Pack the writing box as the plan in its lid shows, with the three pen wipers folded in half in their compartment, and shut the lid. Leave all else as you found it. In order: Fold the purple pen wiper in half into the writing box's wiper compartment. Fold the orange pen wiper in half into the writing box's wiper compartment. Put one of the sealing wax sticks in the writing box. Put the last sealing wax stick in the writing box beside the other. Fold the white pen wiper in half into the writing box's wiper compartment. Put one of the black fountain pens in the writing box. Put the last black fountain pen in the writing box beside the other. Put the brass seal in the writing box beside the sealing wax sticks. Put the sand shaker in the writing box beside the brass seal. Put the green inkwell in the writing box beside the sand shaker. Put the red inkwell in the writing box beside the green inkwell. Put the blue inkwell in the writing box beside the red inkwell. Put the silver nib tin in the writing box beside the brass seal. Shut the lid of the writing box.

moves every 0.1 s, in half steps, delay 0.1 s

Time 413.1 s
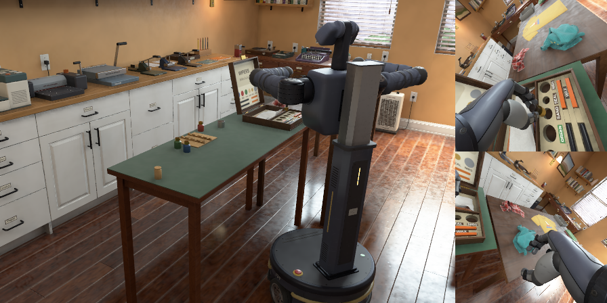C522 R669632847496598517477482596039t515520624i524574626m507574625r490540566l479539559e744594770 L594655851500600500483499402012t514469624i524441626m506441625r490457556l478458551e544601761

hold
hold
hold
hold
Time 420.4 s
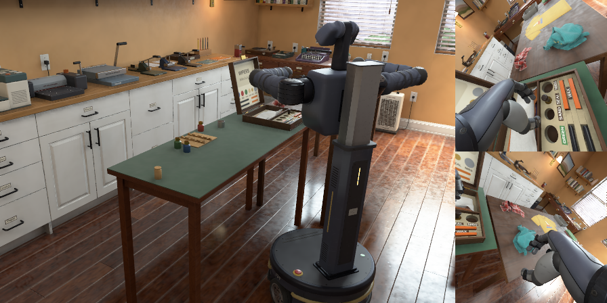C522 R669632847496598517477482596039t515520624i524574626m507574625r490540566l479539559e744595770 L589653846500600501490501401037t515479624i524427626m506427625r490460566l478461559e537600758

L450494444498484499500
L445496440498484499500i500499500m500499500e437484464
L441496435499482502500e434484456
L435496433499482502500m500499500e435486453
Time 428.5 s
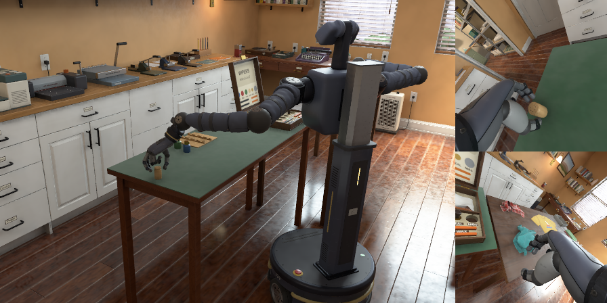C522 R669632847496598517477482596039t515520624i524574626m507574625r490540566l479539559e744594770 L433670631500600500596500529043t515482624i524424626m506424625r490460566l478461559e532611610

hold
Lt500496500i500506500m500505500
hold
Lt500496500i500506500m500505500
Lt500496500i500506500m500505500
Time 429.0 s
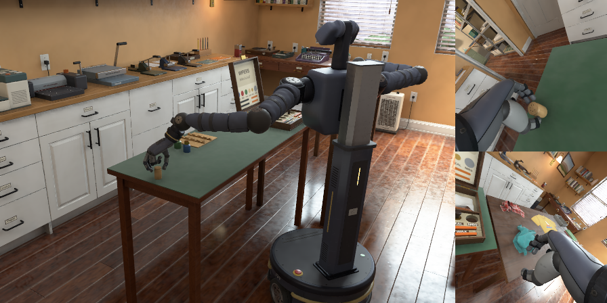C522 R669632847496598517477482596039t515520624i524574626m507574625r490540566l479539559e744594770 L433670631500600500596500529034t515478624i524430626m506429625r490460566l478461559e532611610

Li500506500m500505500
Lt499497500i500506499m500505500
Lt499497500i500506499m500505500
Lt500496500i500505500m500505500
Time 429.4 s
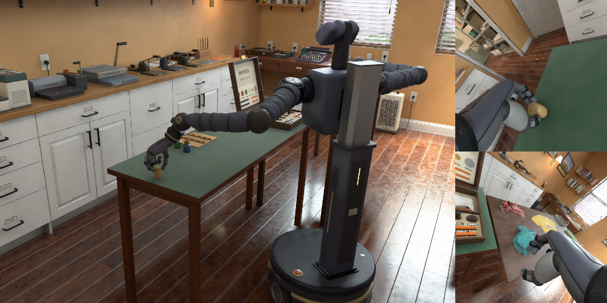C522 R669632847496598517477482596039t515520624i524574626m507574625r490540566l479539559e744594770 L433670631500600500596500529024t515475624i524437625m506435625r490460566l478461559e532611610

Lt500501500i500499500m500505500
Lm500505500
Lt500496499i499503499m500501499
Lt501489498i499506499m500501499r500500498l501500498
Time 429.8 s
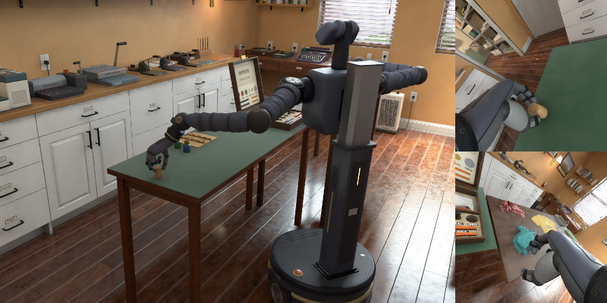C522 R669632847496598517477482596039t515520624i524574626m507574625r490540566l479539559e744594770 L433670631500600500596500529023t515476624i524437625m506439625r490460566l478461559e532611610

Lr500500497
Lm500503499r500500497l501500497
Lt501491498i499506498r500500497
Lr500500497l501500497
Lt501490498r500500497
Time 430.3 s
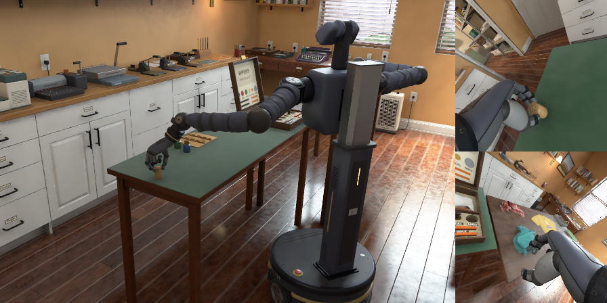C522 R669632847496598517477482596039t515520624i524574626m507574625r490540566l479539559e744594770 L433670631500600500596500529020t515474624i524438625m506438625r490460562l479461556e532611610

Lr500500497l500500498
Lr500499497l500500498
Ll500499498
Lm500504498r500499498
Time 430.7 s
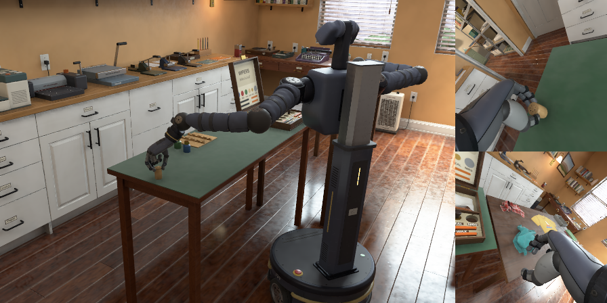C522 R669632847496598517477482596039t515520624i524574626m507574625r490540566l479539559e744594770 L433670631500600500596500529020t515474624i524438625m506438625r490459558l479461553e532611610

Lt501489497l500499499
L500498500r499499499l500499499
L500494500t501488497
L500490500i499507498r499499499l500499499
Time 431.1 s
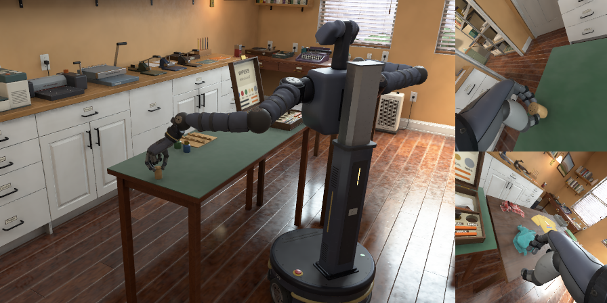C522 R669632847496598517477482596039t515520624i524574626m507574625r490540566l479539559e744594770 L433670631500600500596500529020t515473624i524438625m506438625r490458557l479459551e532611610

L500484500501502498500
L501478503m500505498r500499499
L502474505500502500500
L503472508500502500500t501488497
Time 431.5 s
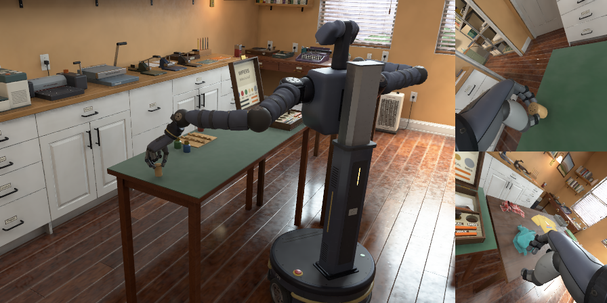C522 R669632847496598517477482596039t515520624i524574626m507574625r490540566l479539559e744594770 L433665632500600500596500528020t515473624i524438625m506438625r490457556l478459551e532609610

L503476508500502500500
L501484507
L500492504
hold
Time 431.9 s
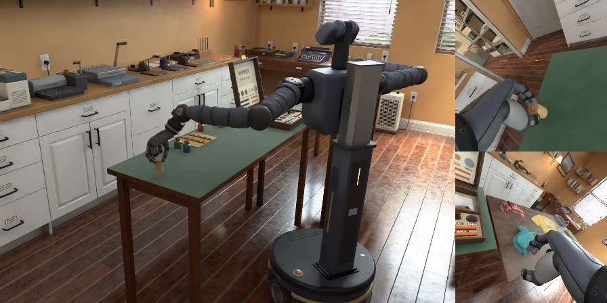C522 R669632847496598517477482596039t515520624i524574626m507574625r490540566l479539559e744594770 L433662633500600500596500527020t515473624i524438625m506438625r490457556l478459551e532608610

hold
hold
L502496505500502500500
L505492513
L509484524500504500500
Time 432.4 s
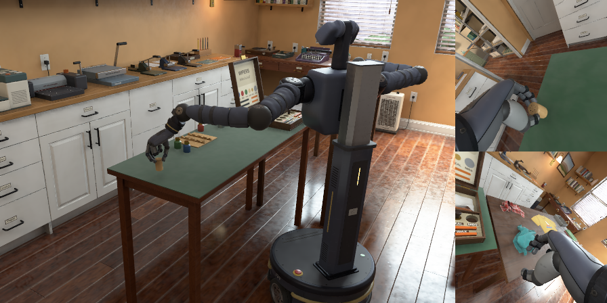C522 R669632847496598517477482596039t515520624i524574626m507574625r490540566l479539559e744594770 L434661635500600500597500526020t515473624i524438625m506438625r490457556l478459551e532607609

L513476536500508500500
L519472547500510500500
L524470556500512500500
L526474561500512500500e497498501
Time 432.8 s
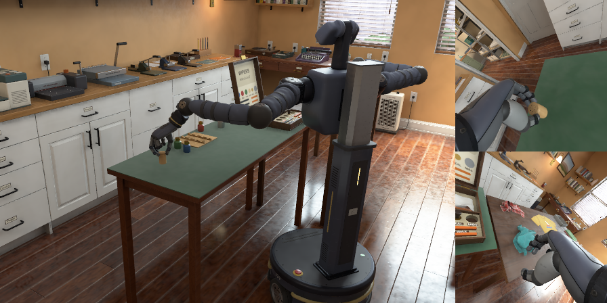C522 R669632847496598517477482596039t515520624i524574626m507574625r490540566l479539559e744594770 L437655644500600500598500519020t515473624i524438625m506438625r490457556l478459551e532605609

L527478564500512500500e497502501
L530484567500514500500
L534488569500514500500
L536492572501516498500
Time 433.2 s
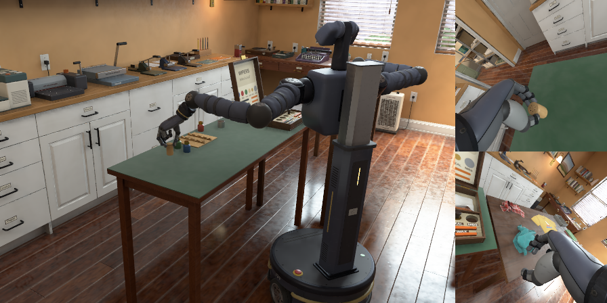C522 R669632847496598517477482596039t515520624i524574626m507574625r490540566l479539559e744594770 L444652658500600500600501510020t515473624i524438625m506438625r490457556l478459551e532605609

L539494576501518498500
L541494581501518498500e486502507
L542494585500518500500e480504511
L545496589500520500500e473502517
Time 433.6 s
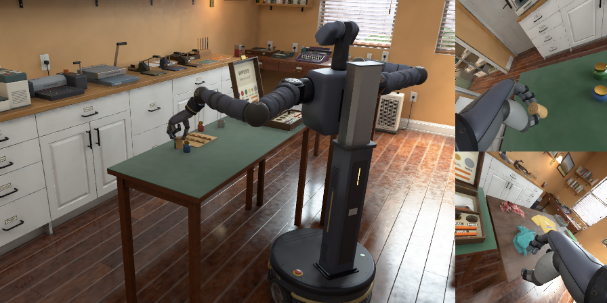C522 R669632847496598517477482596039t515520624i524574626m507574625r490540566l479539559e744594770 L452650675500600500600500497020t515473624i524438625m506438625r490457556l478459551e528605611

L546496590500520500500
L548496590501520498500
L550496591501522498500
L552498592500522500500
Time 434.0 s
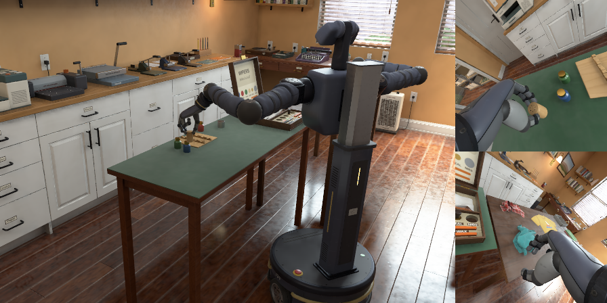C522 R669632847496598517477482596039t515520624i524574626m507574625r490540566l479539559e744594770 L463650695500600500598500482020t515473624i524438625m506438625r490457556l478459551e521604616

L552498592500520500500e453502539
L550498591501520498500
L551498589501520498500
L552500586500518500500
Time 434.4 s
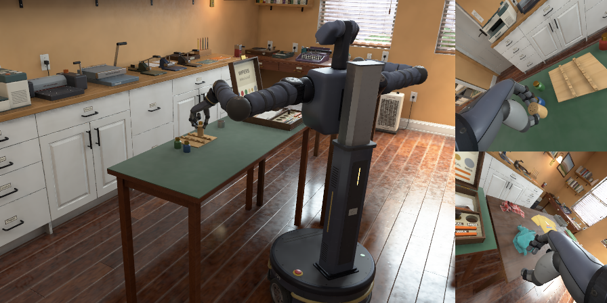C522 R669632847496598517477482596039t515520624i524574626m507574625r490540566l479539559e744594770 L474649714500600500594499467020t515473624i524438625m506438625r490457556l478459551e510603625

L553498584502518501500
L554498582502518501500
L555500580500516500500
L557500579501516498500
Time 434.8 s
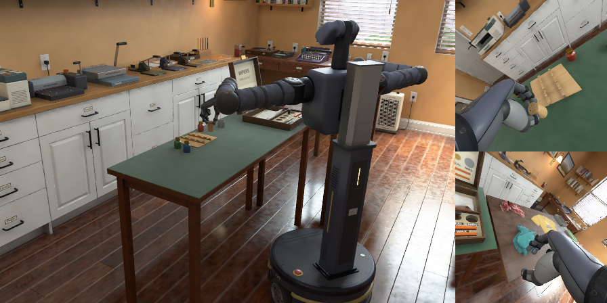C522 R669632847496598517477482596039t515520624i524574626m507574625r490540566l479539559e744594770 L485649731500600500590500456020t515473624i524438625m506438625r490457556l478459551e500600639

L560500578501516498500
L563500577500516500500
L563500575500516500500
L564500573500516500500
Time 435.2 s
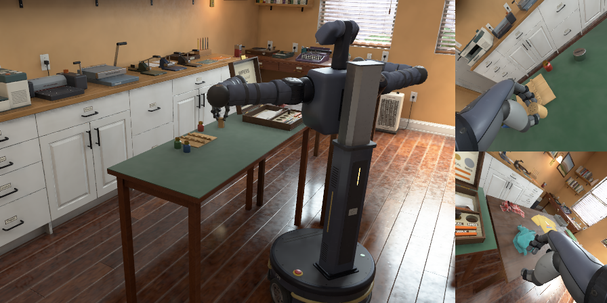C522 R669632847496598517477482596039t515520624i524574626m507574625r490540566l479539559e744594770 L498649748500600500584500445020t515473624i524438625m506438625r490457556l478459551e491599658

L566500574500516500500
Re498500499 L567500572500516500500e484490602
L567500572501516498500
L567500572503514499500
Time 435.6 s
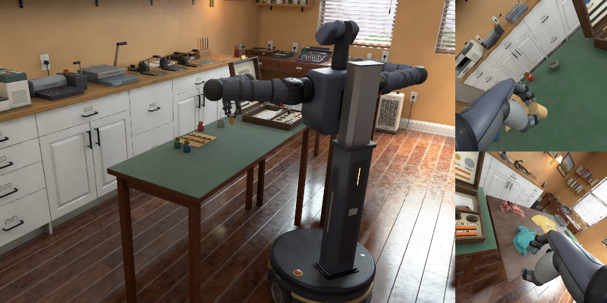C522 R669632847496598517477482596039t515520624i524574626m507574625r490540566l479539559e744594770 L512650764500600500577500436020t515473624i524438625m506438625r490457556l478459551e488597679

L567502572500514500500
L567500572500514500500
L569500573500514500500t502488498i499508498e516492598
L570500571502514501500e522492595
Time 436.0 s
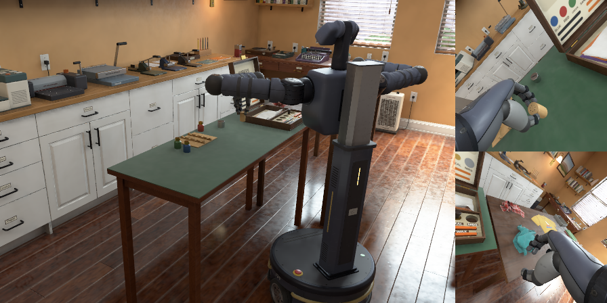C522 R669632847496598517477482596039t515520624i524574626m507574625r490540566l479539559e744594770 L527650779500600499570499428020t515473624i524438625m506438625r490457556l478459551e490596701

L572500570502516501500e531492594
L574502571501516498500
L574502571501514498500
L577502570500514500500
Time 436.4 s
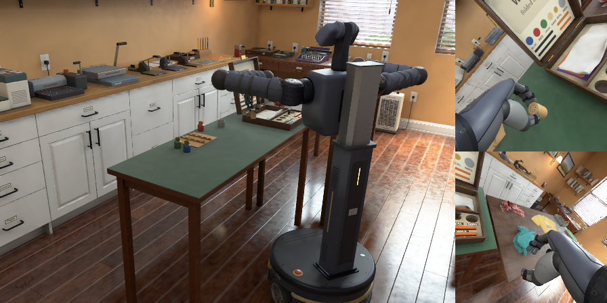C522 R669632847496598517477482596039t515520624i524574626m507574625r490540566l479539559e744594770 L542650794500600500561499421020t515473625i524438625m506438625r490457556l478459551e497596720

L577502568502516501500
L577502568502514501500e553496575
L576504567501514498500
L574504567501512498500
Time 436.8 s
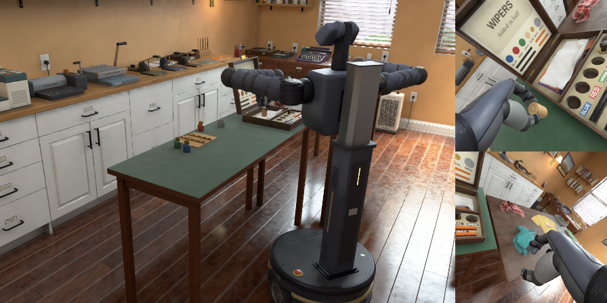C522 R669632847496598517477482596039t515520624i524574626m507574625r490540566l479539559e744594770 L559651809500600499553499415020t515473625i524438625m506438625r490457556l478459551e509595737

L570504565502512501500
L564504564502510501500
L560504563503510499500e560500548
L556504563501508498500
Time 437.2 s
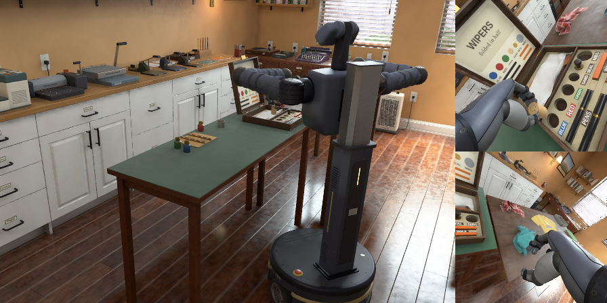C522 R669632847496598517477482596039t515520624i524574626m507574625r490540566l479539559e744594770 L573652823500600500546500411020t515473625i524438625m506438625r490457556l478459551e522597749

L551504563502506501500
L550508561502506501500
L548508560502506501500
L543508558501506498500
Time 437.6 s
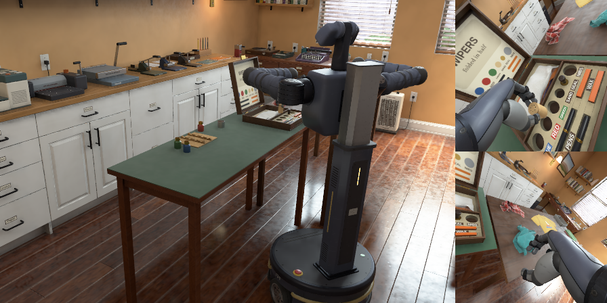C522 R669632847496598517477482596039t515520624i524574626m507574625r490540566l479539559e744594770 L584654836500600500542500409020t515473625i524438625m506438625r490457556l478459551e536599757

L539510552
L530514541502502501500
L523518532e543528512
L514520523
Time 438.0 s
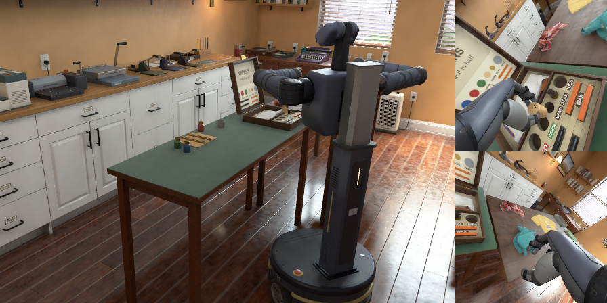C522 R669632847496598517477482596039t515520624i524574626m507574625r490540566l479539559e744594770 L591656846500600500539500408020t515473625i524438625m506438625r490457556l478459551e548603762

L509522515
L503514508
hold
hold
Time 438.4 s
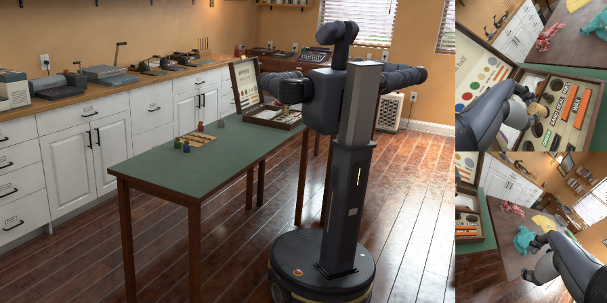C522 R669632847496598517477483596039t515520624i524574626m507574625r490540566l479539559e744594770 L592659848500600500540500408020t515473625i524438625m506438625r490457556l478459551e551605762

hold
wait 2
L502502501
L501506503
hold
